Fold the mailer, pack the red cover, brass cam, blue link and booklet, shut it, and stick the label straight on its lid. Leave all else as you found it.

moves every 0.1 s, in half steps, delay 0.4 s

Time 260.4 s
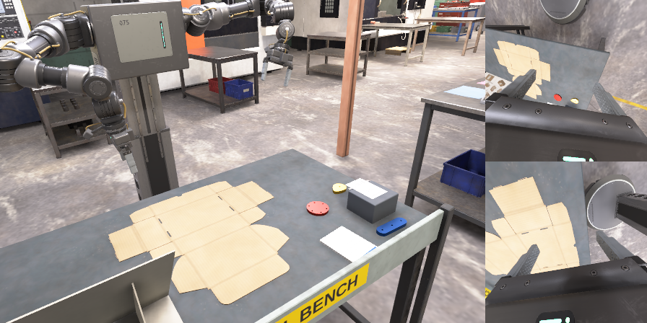C527 R399621492509599506447500585110e339532469 L530587603474591469586537536110e531510682

L419552415492550490500e520556378
L423544420492552486500e515540372
L430536427494552484500e509522371
L441526437494552480500e500512372
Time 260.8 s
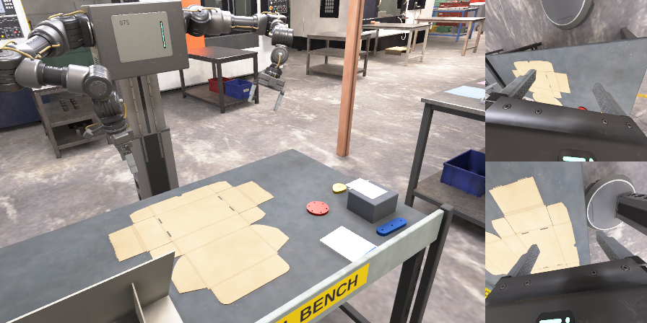C527 R399621493509599506447500585110e339532469 L514606584462588472591541505110e539532663

L451520443495552478500e495500376
L460516451495548478500e491488388
L471512456496544476500e487480397
L479508463496540476500e483476407
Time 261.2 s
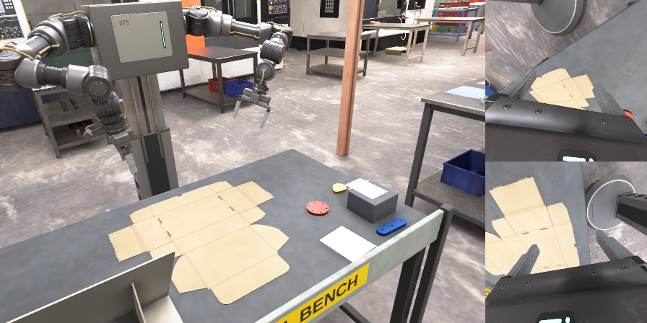C527 R399621492509599506447500585110e339532469 L498616567461591482589532468110e542541636

L487504468496536476500e481474417
L494502472497532479500e483474433
L497500479497526482500e483476444
L499498483498522485500e486478455
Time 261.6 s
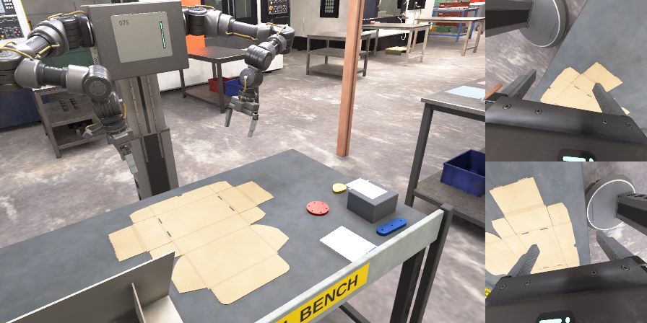C527 R399621492509599506447500585110e339532469 L490620557471595491578518439110e540540612

L501498487499516490500e488482466
L503500492500508493500
hold
hold
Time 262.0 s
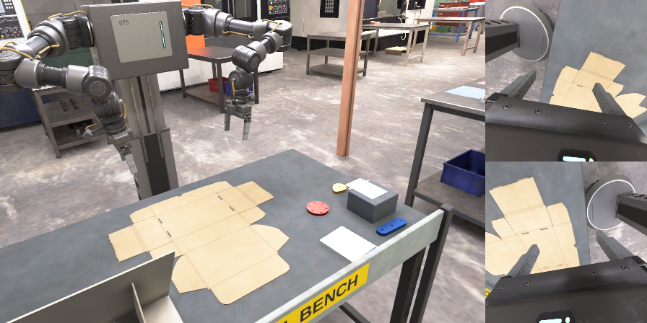C527 R399621492509599506447500585110e339532469 L488621550486599494560504420110e536535597

hold
hold
R511526457490500496460 L518526464494500494460
R520554413483500494460 L537554426487500487460
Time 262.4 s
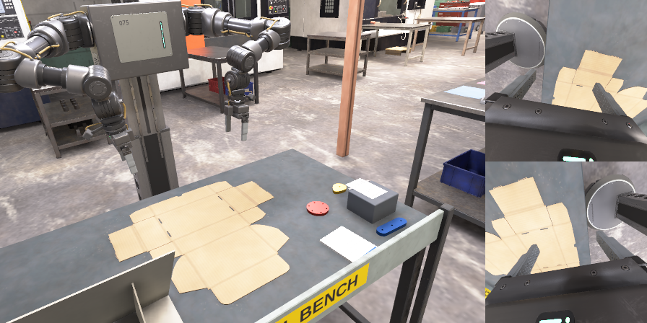C527 R399621492509599506447500585110e339532469 L488621548491599494553500415110e535532592

R522566393481502493460e501528506 L547566411484500485460
R525568390479502492460 L549566408484498485460
R525564393477500492460 L548564410485498483460
R523564396477500492460 L548562412483498482460e468536465
R525562397477502492460 L548562412482498484460e465536466
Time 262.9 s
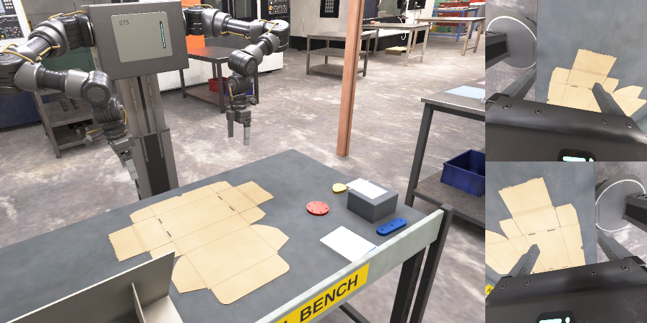C527 R401626484511599500447506585102e339535470 L492626541496599490553494416100e533536589

R525562393477502492460 L548564410482498484460e459542464
R525562393478500491470 L547562411483498482471e451544462
R523564396478500491500 L547562414483498482500e443546459
R520556413481502493500 L540556426485498486500
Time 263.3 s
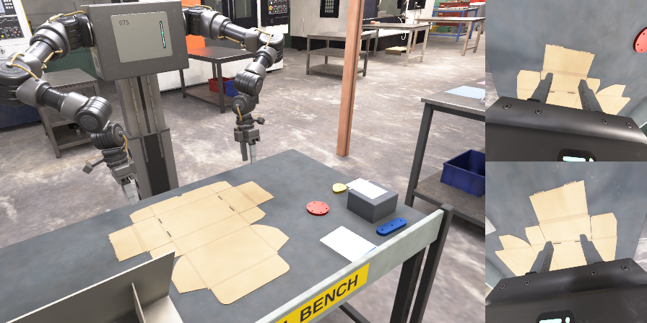C527 R405639464515598487448519583051e341543471 L500639524505598481553481417050e526544582

R517550432483502494500 L529552443486500489500
R510542461 L518542469491500492500
R504538486494500498500 L507536488
R502534497 L502534497
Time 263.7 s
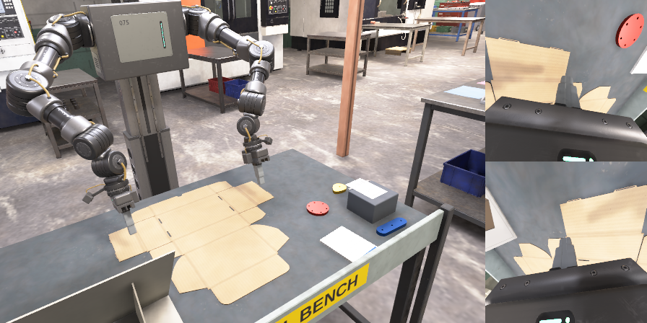C527 R411654439521593471450536579000e348552475 L512654503518593469550464421000e515553573

R498532499 L500532500
R500520500 L500520500
hold
L500506500
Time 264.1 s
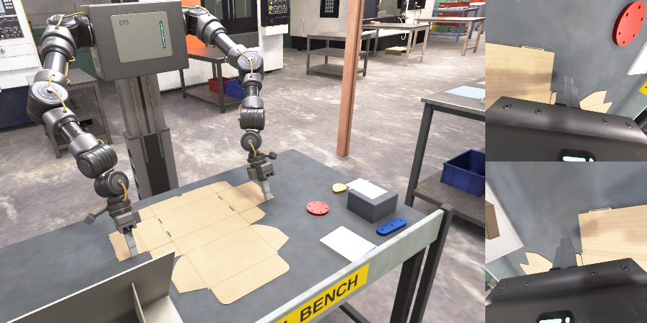C527 R413663430523590464452543576000e356560480 L516663495523590464548457424000e505561569

hold
hold
R497504505 L497504505
R491502514 L491502514
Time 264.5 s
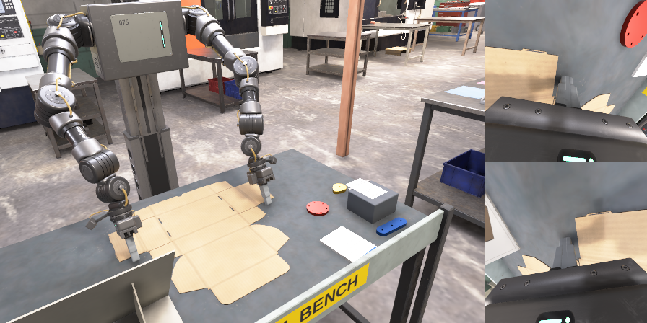C527 R413667429524590463452544576000e358564482 L516667495524590463548456424000e502565568

R480502532 L480502532
R469502549e452488486 L469500549
R463502559 L463500559
R463502559 L464502557
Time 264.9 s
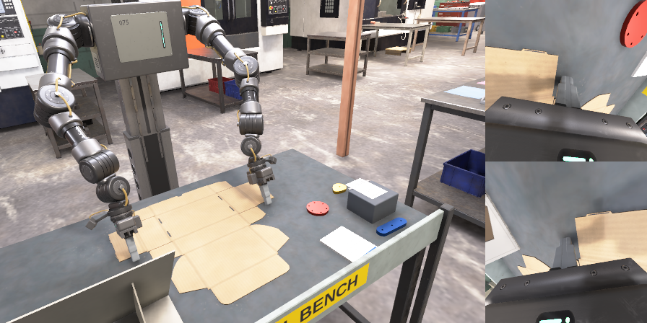C527 R413667429524590462452544576000e358563481 L516667495524590463548456424000e502565568

R465502556 L466502554e528496527
R466502554 L466502554
R465502556 L466502554
R465502556 L466502557
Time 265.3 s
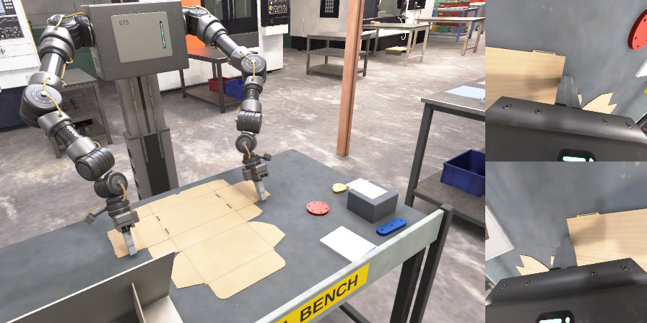C527 R408667438523590462452544576000e349561479 L510667503524590463548456424000e510564574

R464502557e462496500 L465502559
R465502556 L465502556
R467502552 L467502552e512502519
R467502548 L468500546
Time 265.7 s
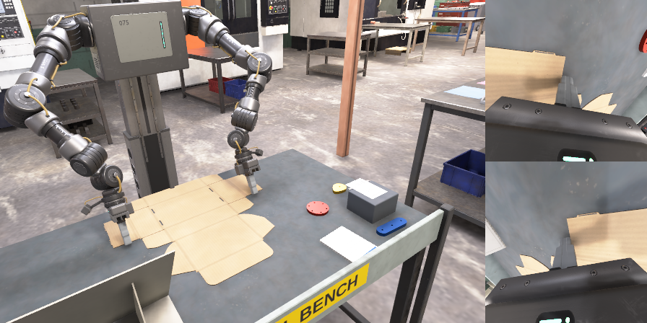C527 R402667448523590462452544576000e338561478 L504667513524590463548456424000e515563581

R472502541 L474500541
R480502532 L480502532
R488502519 L488502519
hold
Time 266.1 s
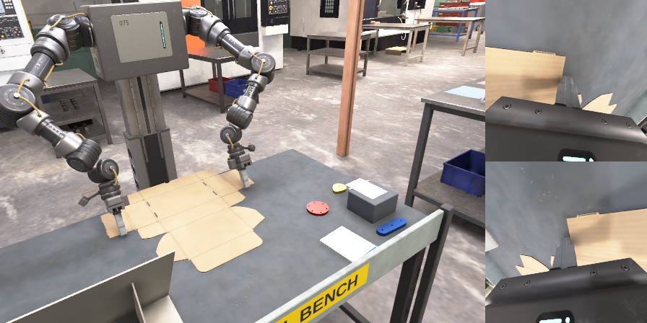C527 R394667461523590462452544576000e330561479 L496667526524590463548456424000e519565586

R500502500
hold
R500496500 L501496498
R504468498502500501500 L499466497501500503500
